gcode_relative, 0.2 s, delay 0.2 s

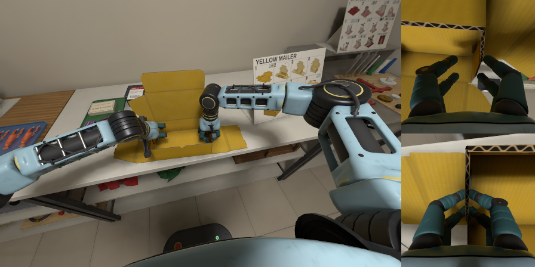R 490 -116 19, 1 0 -100, 3 100 0, 0, tips 18 -7 130, 19 5 129, -19 6 130, -19 -6 130. L 517 109 69, 57 -11 -81, 5 99 -10, 43, tips 19 34 132, 19 -26 131, -19 -26 131, -19 26 131. Base. Head -10 50. Camera 126 -13 503, 63 -12 -77, -18 -98 0

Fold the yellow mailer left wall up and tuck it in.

T1 G91 G1 X-0.6 Y-0.1 Z1.6
T2 G91 G1 X1.0 Y4.4 Z-2.1 A0.2 B-1.5 C0.3 S31.4
T2 M100 (thumb) 0.2 -6.4 0.4
